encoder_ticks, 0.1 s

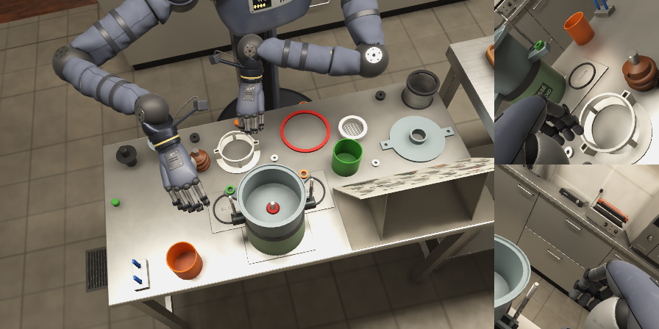R joints 52 74 -47 115 54 -54 46, 573 -337 277, 28 12 -95, 96 -1 29, 34, tips 15 22 125, 21 71 125, 4 71 125, -12 72 122, -28 74 109. L joints 63 -4 -97 116 26 -97 88, 313 -154 114, 0 0 -100, -89 45 0, 34, tips 15 -22 124, 21 -71 125, 4 -72 125, -12 -72 122, -28 -74 109. Torso joints 692. Base. Camera 1023 -286 1178, -47 7 -88, 32 94 -9
2642,2895,1518,3357,2665,1435,2569,34,15,22,125,21,71,125,4,71,125,-12,72,122,-28,74,109,2767,2007,942,3363,2349,944,3048,34,15,-22,124,21,-71,125,4,-72,125,-12,-72,122,-28,-74,109,692,0,0,2048

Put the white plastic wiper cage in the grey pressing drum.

2638,2882,1518,3344,2606,1379,2661,34,15,23,125,21,71,125,4,71,125,-13,71,122,-28,74,109,2671,1940,959,3290,2267,908,3010,35,15,-22,124,21,-72,125,4,-72,125,-12,-72,122,-27,-74,109,691,0,0,2048
